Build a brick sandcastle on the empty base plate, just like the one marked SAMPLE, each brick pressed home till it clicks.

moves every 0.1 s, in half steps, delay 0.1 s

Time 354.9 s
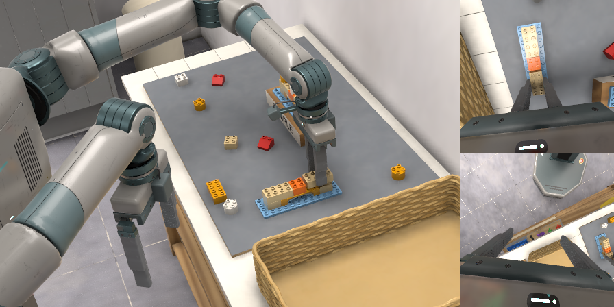C537 R440724479500600500527500596128e394672410 L513784589500600500468500595030e462697654

L496498499
L492498499
L492500499e503492492
L494502499e503494492
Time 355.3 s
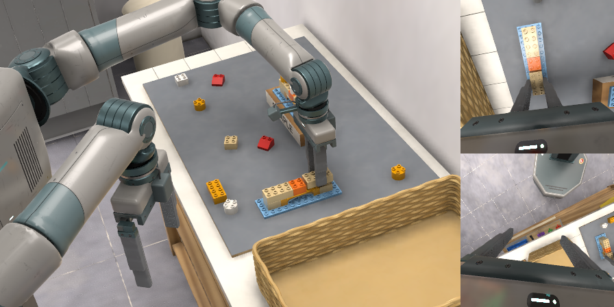C537 R440724479500600500527500596128e394672410 L513784588500600500468500595030e462697654

L496502499e503500494
L498504500
L498508500
L498512500
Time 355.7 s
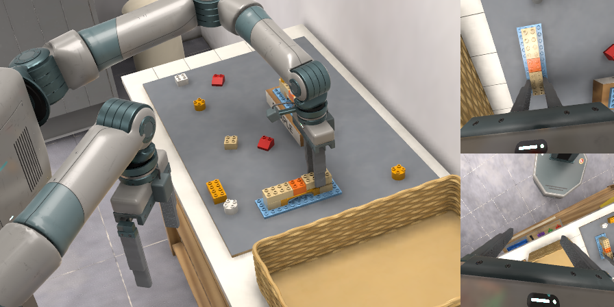C537 R440724479500600500527500596128e394672410 L513785588500600500468500595030e462697654

L498518500
L498524500
L498526500
hold
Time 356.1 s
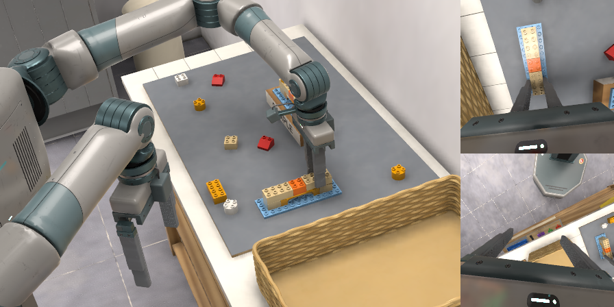C537 R440724479500600500527500596128e394672410 L513785588500600500468500595030e462697654

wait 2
L498512500
L498504500
L498498500
L498492500
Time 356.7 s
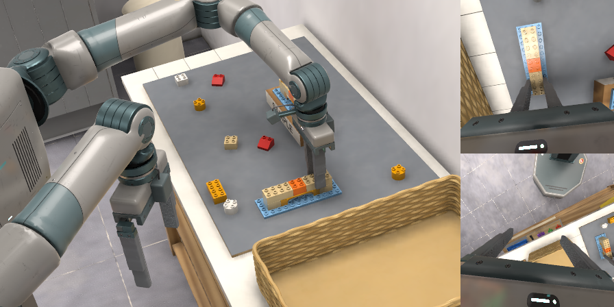C537 R440724479500600500527500596128e394672410 L513786588500600500468500595030e462698654

hold
hold
hold
hold
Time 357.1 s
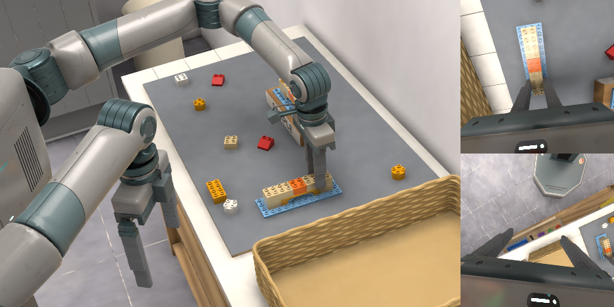C537 R441724479500600500527500596128e394672410 L513785588500600500468500595030e462697654

hold
hold
L498500500
L498504500500500500520
hold
